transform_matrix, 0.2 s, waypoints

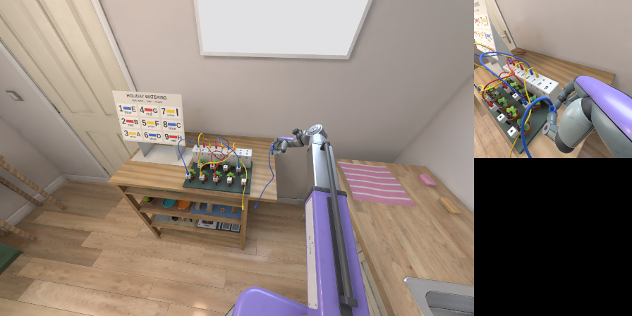R 698 225 1134, -47 52 -71, 83 54 -16, 0, tips 18 37 104, 19 59 104, 7 32 70, -8 29 63, -17 31 56. Base. Head 18 43. Camera 36 198 1686, 70 23 -68, 31 -95 0
matrix: -0.303 0.827 -0.473 0.698 0.664 0.539 0.518 0.225 0.684 -0.156 -0.713 1.134; gripper: 0.000; thumb: 0.018 0.037 0.104; index: 0.019 0.059 0.104; middle: 0.007 0.032 0.070; ring: -0.008 0.029 0.063; little: -0.017 0.031 0.056
base: 0.000 0.000 0.000
head: 0.320 0.744

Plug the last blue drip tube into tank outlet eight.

matrix: -0.340 0.840 -0.423 0.752 0.680 0.530 0.507 0.285 0.650 -0.116 -0.751 1.104; thumb: 0.021 0.058 0.088; index: 0.023 0.042 0.092; middle: 0.007 0.032 0.069; ring: -0.009 0.028 0.062
base: -0.001 0.000 0.000
